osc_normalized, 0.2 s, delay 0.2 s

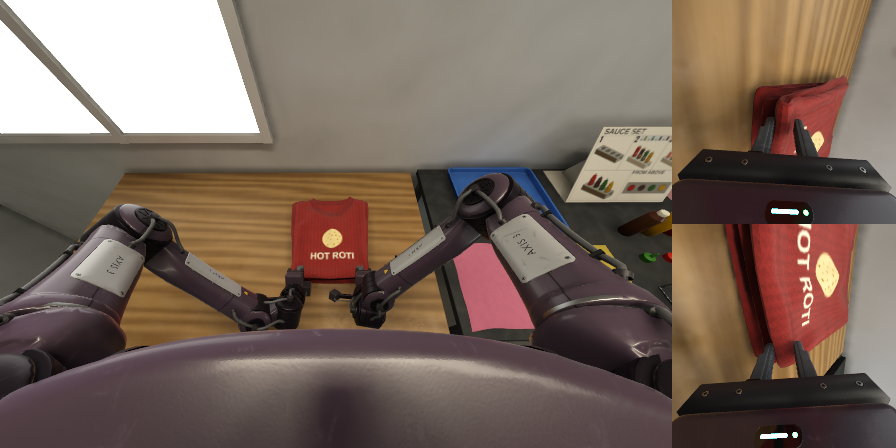R 389 -81 67, 73 0 -69, 69 0 73, 28. L 389 119 67, 73 0 -68, 68 0 73, 28. Base. Head 0 57. Camera 125 1 794, 54 0 -84, 0 -100 0

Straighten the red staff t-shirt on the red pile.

[-0.062, 0.000, 0.040, 0.001, 0.061, 0.002, 0.50, -0.060, -0.004, 0.038, 0.001, 0.051, 0.000, 0.50, 0.000, 0.000, 0.000, 0.000, 0.000]
